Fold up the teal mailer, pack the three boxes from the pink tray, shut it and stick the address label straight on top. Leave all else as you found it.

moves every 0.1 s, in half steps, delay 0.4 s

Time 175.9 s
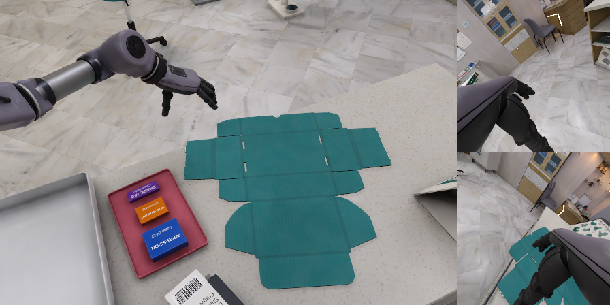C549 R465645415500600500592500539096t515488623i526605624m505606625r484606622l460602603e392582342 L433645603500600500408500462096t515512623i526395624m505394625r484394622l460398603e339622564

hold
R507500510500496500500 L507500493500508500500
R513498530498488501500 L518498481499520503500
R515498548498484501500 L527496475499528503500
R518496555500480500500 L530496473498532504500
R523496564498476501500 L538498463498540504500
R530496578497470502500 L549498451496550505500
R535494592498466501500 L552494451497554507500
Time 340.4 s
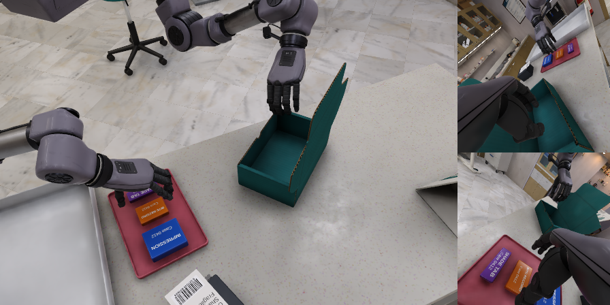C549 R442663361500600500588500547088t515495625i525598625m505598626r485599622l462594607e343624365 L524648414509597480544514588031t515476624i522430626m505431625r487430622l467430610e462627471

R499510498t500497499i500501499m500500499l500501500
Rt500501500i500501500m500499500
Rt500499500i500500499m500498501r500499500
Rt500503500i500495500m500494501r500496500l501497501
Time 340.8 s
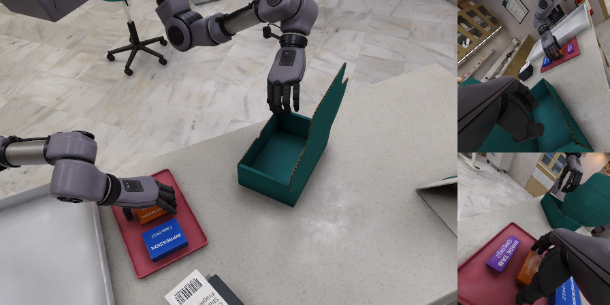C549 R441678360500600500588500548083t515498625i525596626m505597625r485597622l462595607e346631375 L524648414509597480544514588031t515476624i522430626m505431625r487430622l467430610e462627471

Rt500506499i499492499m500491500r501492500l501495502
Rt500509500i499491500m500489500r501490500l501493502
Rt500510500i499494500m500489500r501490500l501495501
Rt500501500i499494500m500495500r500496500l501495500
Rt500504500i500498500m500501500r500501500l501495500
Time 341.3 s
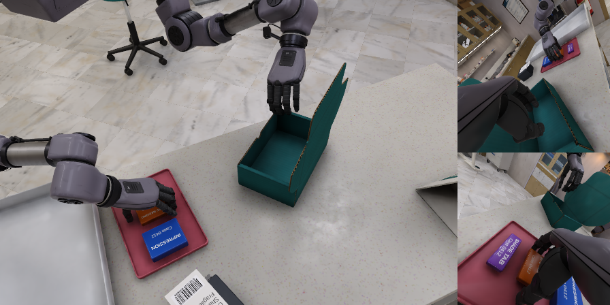C549 R441678360501600500588500548078t515500625i525593625m505593626r485594622l463592608e346632376 L524648414509597480544514588031t515476624i522430626m505431625r487430622l467430610e462627471

Rt500512500i500496500m500500499r500500499
Rt501519499i500493500m500498499r500498500
Rt501519500i499491500m500496500
Rt501519499i499489500m500494500l500498500
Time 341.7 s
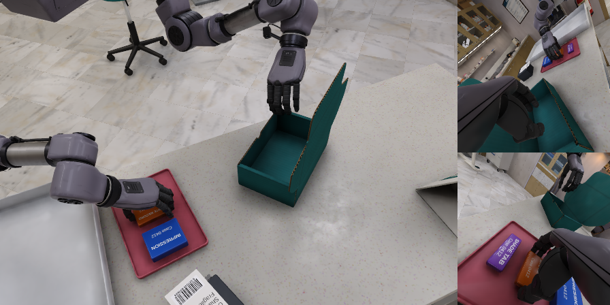C549 R441678360501600500588499548067t515504624i524586625m505586626r486586622l464585610e346632376 L524648414509597480544514588031t515476624i522430626m505431625r487430622l467430610e462627471

hold
hold
R506456501
R513414506
R536402514
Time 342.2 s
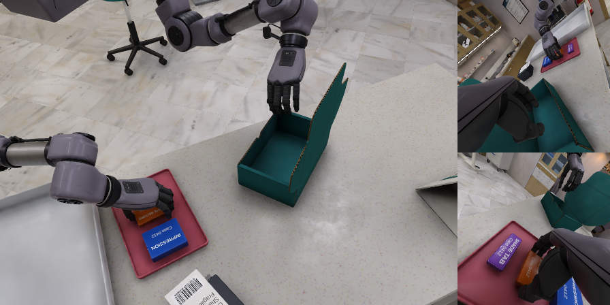C549 R441678360500600500588500548065t515506625i524586625m505586625r486587622l465580610e346632376 L524648414509597480544514588031t515476624i522430626m505431625r487430622l467430610e462627471

R563416526
R583432531500498500500
R592446523500492500500
R599464508501482502500
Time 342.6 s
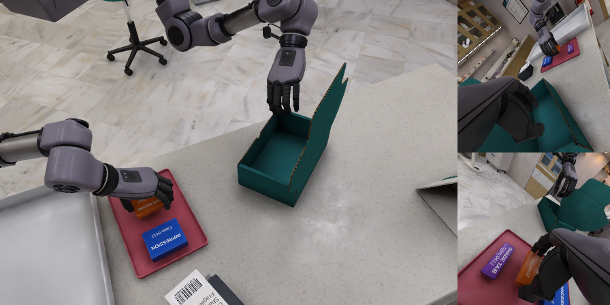C549 R444665361500600499588500548065t515506625i524586625m505586625r486587622l465580610e348630371 L523648414509597480544514588031t515476624i522430626m505431625r487430622l467430610e462627471

R606482497501474502500
R609492490500472500500
R610496489499470498500
R610498496499470498500
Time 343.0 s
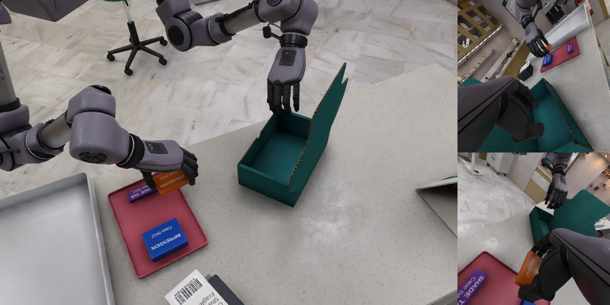C549 R463653366500600500585500553065t515506625i524586625m505586625r486587622l465580610e380641382 L524648414509598480544514588031t515476624i522430626m505431625r487430622l467430610e462627471

R605500509497470499500
R591502540497474499500
R577506569499480498500
R563508588499484498500
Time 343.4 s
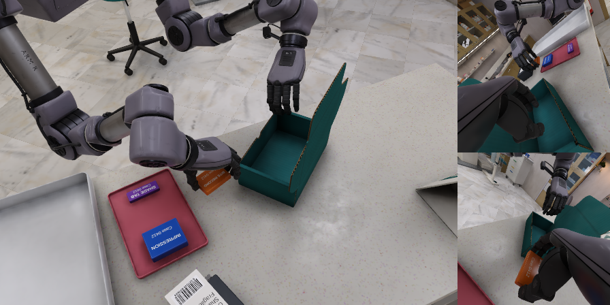C549 R487652364500600501571499570065t515506625i524586625m505586625r486587622l465580610e411635385 L524648414509597480544514588031t515476624i522430626m505431625r487430622l467430610e462627471

R558510594500484500500
R555508593500486500500
R550506587499486498500
R532504558
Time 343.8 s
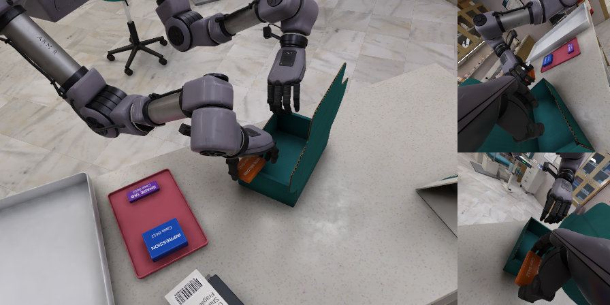C549 R502653374500600500559500580065t515506625i524586625m505586625r486587622l465580610e426629393 L524648414509597480544514588031t515476624i522430626m505431625r487430622l467430610e462627471

hold
Lm500487504
R499498503500498500500 Lm500484505
Lm500482505
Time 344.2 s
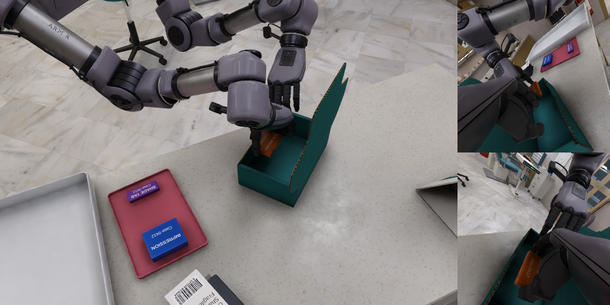C549 R514655393500600500551500586065t515505624i524585626m505585626r486586622l465580610e437623408 L524648415509598480544514589026t515476624i522430626m505441622r487430622l467430610e463627472

Lm500480505
R502506506 L501500497m500478505
R501536504 L511500519495496496500m500477505
R498570504 L524498544490492492500m500478504
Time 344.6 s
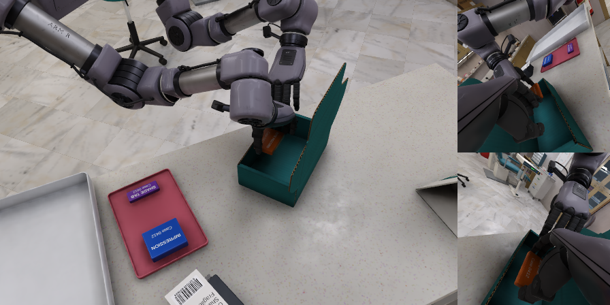C549 R514655393500600500551500586065t515505624i524584626m505584626r486586622l465580610e437622408 L524648415509597480544514589026t515476624i522430626m505441623r487430622l467430610e463627472

R497592502 L532500563490490492500m500487501
R497590499 L535498568488490493500m500507499
R499566498t502520499i500491499 L535498563487490492500m500513498
R499546498t502515500i500493500m500497500 L533498560487490492500m500512498
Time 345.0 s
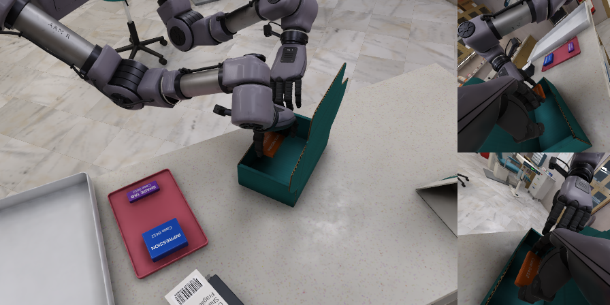C549 R514662394500600501550499586065t515505624i524585626m505585626r486586622l465580610e435624408 L527648419512596476542516589036t515476624i522430626m505419628r487430622l467430610e463630477

R499522498t501505500i500498500m500499500r500499500 L520498537
Rt499500500i500500501m500501500r500501500 L507500514
Rt499499500i500501500l500501500 Lm500501500
R501500497t499499500m500501500r500501500l500502500
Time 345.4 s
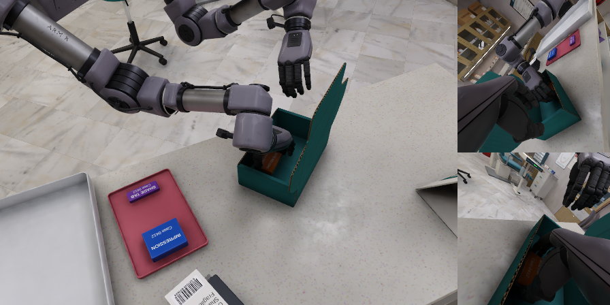C549 R514676394500600500550500587065t515505624i524585625m505586626r486586622l465580610e434625407 L533647431519593470537521590033t515476624i522430626m505427626r487430622l467430610e466634490

Rt500499500m500501500r500501500
Rt500497500i500502500m500503500r500503500l499503500
Rt500494500i501507500m500507500r499507500l499507500
Ri501508500m500508500r499508500l498509499
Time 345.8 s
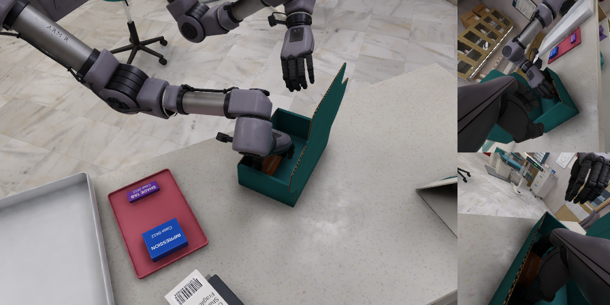C549 R514678393500600500550500587069t515503624i524586626m505587626r486587622l465580610e434625407 L535647434520593468536523590031t515476624i522430626m505430625r487430622l467430610e467635496

Rt501498500l498507498
Rl499506498
Ri500501500
hold
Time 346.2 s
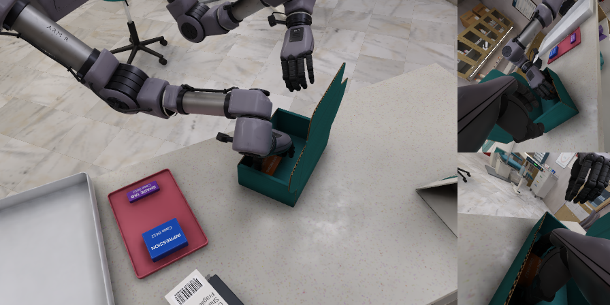C549 R514678393500600500550500587079t514498624i525591626m505592626r485592622l463587609e434625407 L535647434520593468536523590031t515476624i522430626m505431626r487430622l467430610e467635496

hold
R500456500t500497500i500504500m500504500r500503500l499503499
R499412498t500493500i501507500m500507500r499507500l499506497
R493398486t500491499m500509500r499508500l498507496
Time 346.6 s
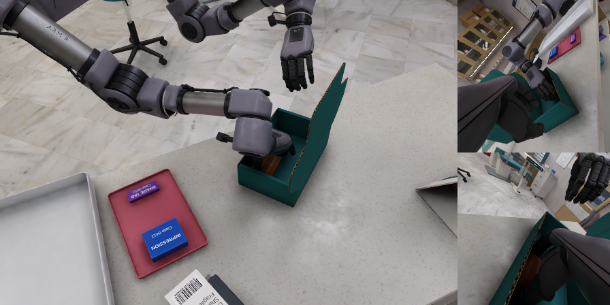C549 R514678393500600500550500587083t515498624i525595626m505596626r485596622l462594607e434625407 L535647434521593469536523590031t515476624i522430626m505431626r487430622l467430610e467635496

R482412469i500505499r499506500
R467438443l499504498
R454466420
R445482410
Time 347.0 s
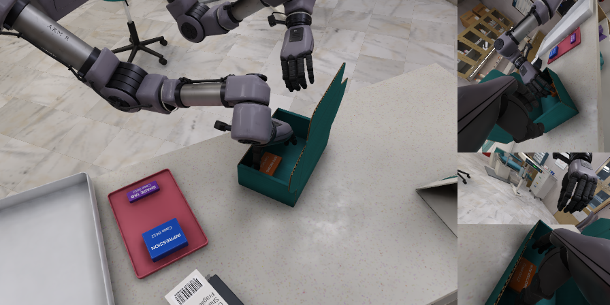C549 R514666393501600500550500587095t515492624i526602626m505601626r484601622l461597606e434625408 L535647434520593468536523590031t515476624i522430626m505431626r487430622l467430610e467635496

R437488410501502502500
R430498424500512500500
R419508436500524500500
R409516446501530502500
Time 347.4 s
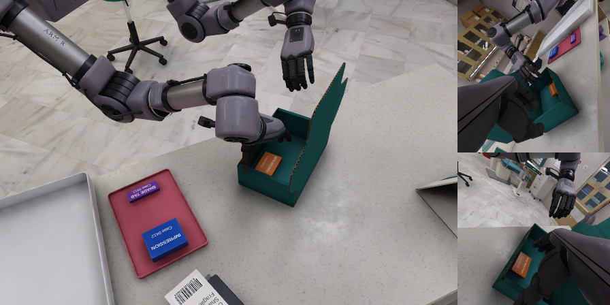C549 R504654377501600500550500587096t515488623i526605625m505606626r484606622l460601603e430626396 L535647434520593468536523590031t515476624i522430626m505431626r487430622l467430610e467635496

R408518448501530502500
R408520448500532500500
R406520449500532500500
R407520451500530500500
